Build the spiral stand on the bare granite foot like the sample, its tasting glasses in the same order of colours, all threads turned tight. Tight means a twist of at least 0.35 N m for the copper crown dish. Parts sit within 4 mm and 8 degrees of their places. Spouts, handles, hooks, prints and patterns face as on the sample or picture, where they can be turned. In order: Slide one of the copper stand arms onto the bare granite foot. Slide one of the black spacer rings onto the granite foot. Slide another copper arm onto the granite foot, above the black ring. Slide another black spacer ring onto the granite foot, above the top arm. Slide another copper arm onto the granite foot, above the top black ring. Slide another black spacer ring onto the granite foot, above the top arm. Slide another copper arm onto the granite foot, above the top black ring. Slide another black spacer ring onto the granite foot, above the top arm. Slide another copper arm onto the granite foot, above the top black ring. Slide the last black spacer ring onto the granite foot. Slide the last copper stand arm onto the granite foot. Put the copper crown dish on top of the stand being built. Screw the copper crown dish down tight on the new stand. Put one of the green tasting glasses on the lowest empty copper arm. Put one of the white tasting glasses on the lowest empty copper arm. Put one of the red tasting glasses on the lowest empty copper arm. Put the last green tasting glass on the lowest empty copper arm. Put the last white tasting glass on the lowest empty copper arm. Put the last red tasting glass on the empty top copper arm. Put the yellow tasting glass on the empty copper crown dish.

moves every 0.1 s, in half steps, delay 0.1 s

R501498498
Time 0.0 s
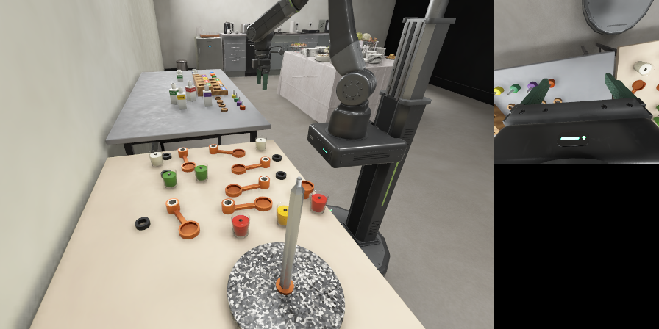C531 R517576557500600500519500402110e565457505

R498502478501502498500
R493510446501506494494
R486514417501510489500
R483518402502514488496
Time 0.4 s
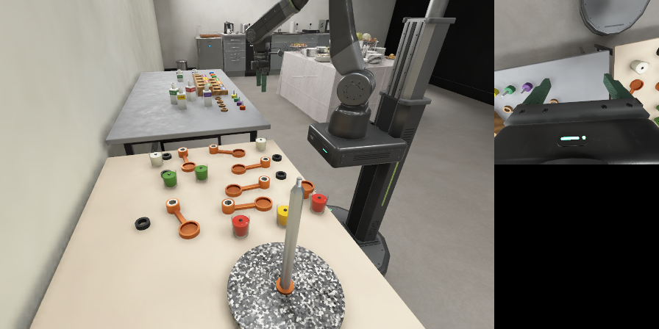C531 R515577550503600500516500401104e565457503

R484520393501514485500
R483520390501514485496
R482520392501514487500
R482520392499514486497
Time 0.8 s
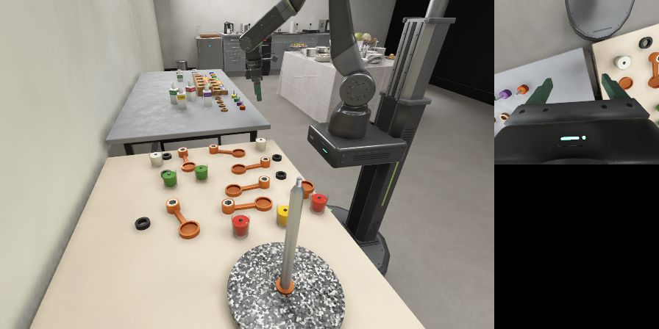C531 R511581527514599501505501400097e560457494

R483520390499514486500
R483520390499514486496
R484520391498514487500
R482520392496514486496
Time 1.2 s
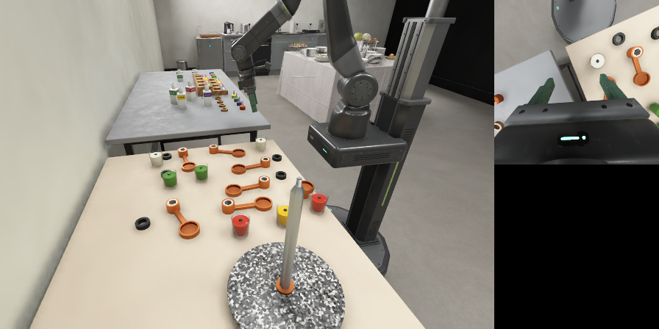C531 R507586504525597500495501400090e553460486

R482520392496514486500
R480520391496514486497
R482520392496514486500
R482520392496516486496
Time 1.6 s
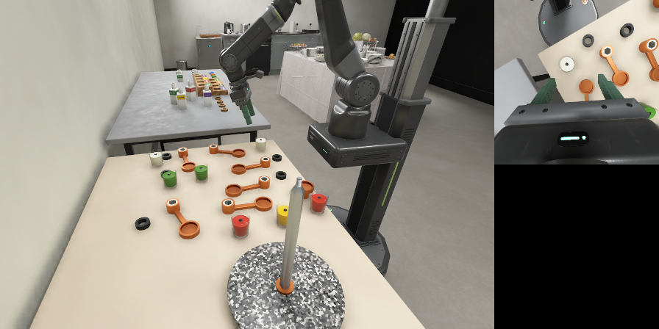C531 R503590481535594495485501401083e544464476

R482520392496516486500
R482520392494514485496
R482520392494514485500
R482520392493514487497
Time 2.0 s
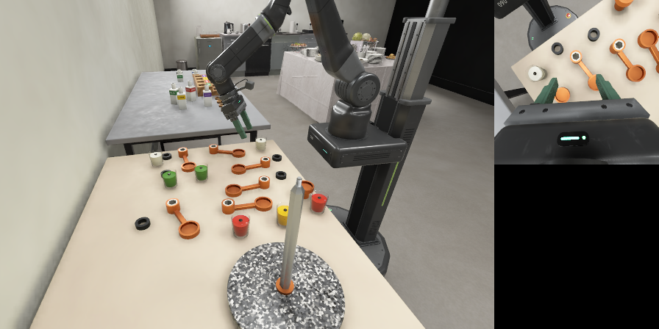C531 R499595457544589489474501403075e536471465

R480520391493514487500
R479520393493516487496
R481520394492516486500
R482518392492514486497
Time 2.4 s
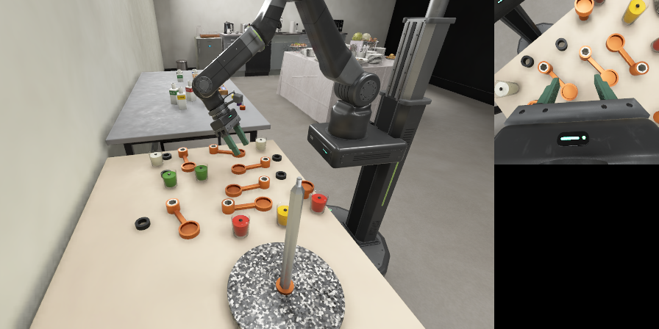C531 R495600434551584481464501407068e529480455

R480520391492514486500
R479520393492516489496
R481520394491516488500
R481518394491514488500
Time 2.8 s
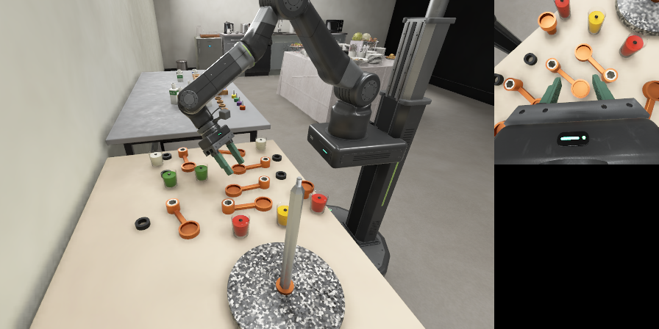C531 R491604410556578472454501411061e523491445

R480518403492514489500
R483514418493512492500
R489508449494508494500
R495502479495504497497
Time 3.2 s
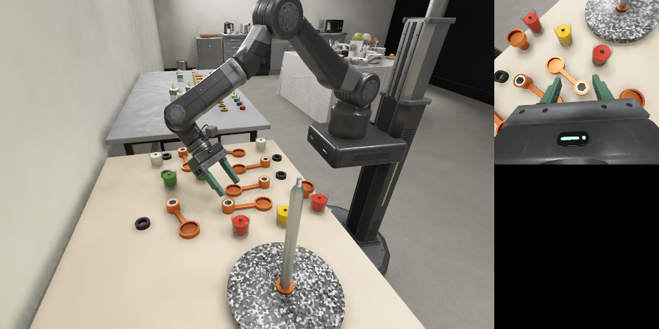C531 R488608391560572464447501415061e519502436

hold
hold
hold
hold
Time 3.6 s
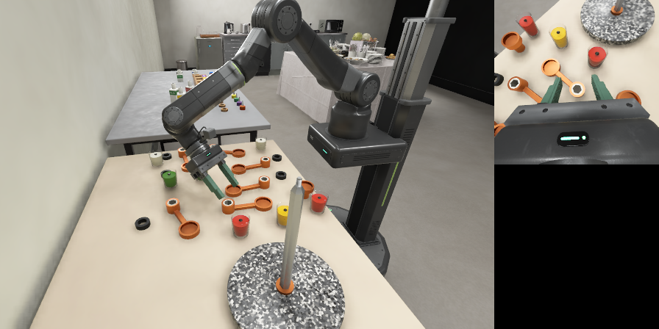C531 R488608389560570462446500416058e518503435

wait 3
R501496503
hold
hold
R503502504
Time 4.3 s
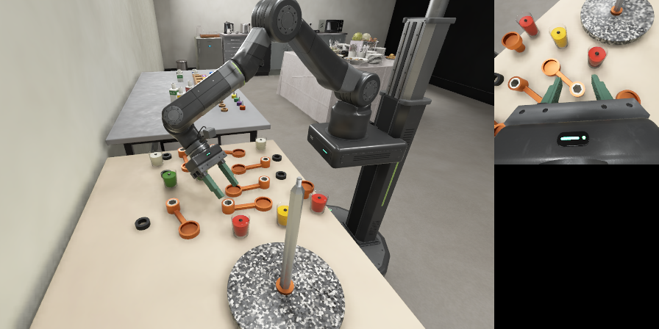C531 R487608390560570462446500416058e518503435

R502520505
R500540504
R498554504
R501554503501500503500
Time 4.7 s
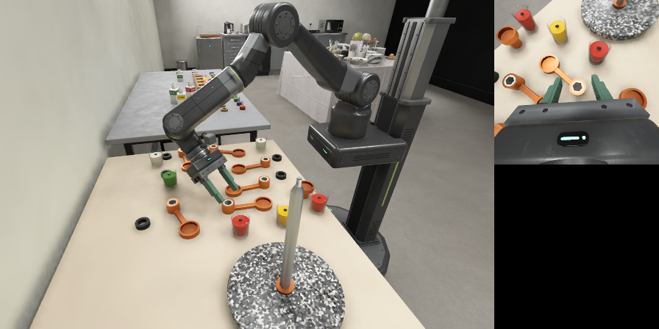C531 R487614390560570462446500416058e517506435

R504544502
R504530502
R501516503
hold
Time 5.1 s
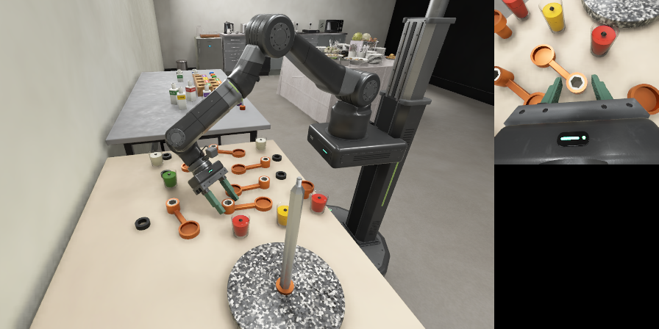C531 R487623390559571462446500416058e514512433

hold
R502498501500500500468
hold
hold
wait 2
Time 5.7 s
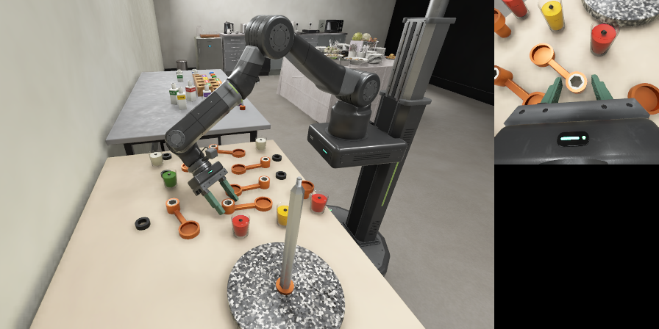C531 R487623390559571462446500416047e514513433

hold
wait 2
R501466503
R502434501
R505408496500506500500
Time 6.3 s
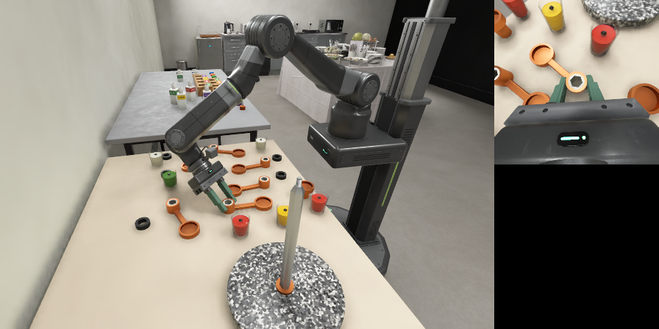C531 R487621390559571462446500416037e515511433

R508400489498512499500
R516398475498518499500
R525404459499520497500
R532414447501520498500
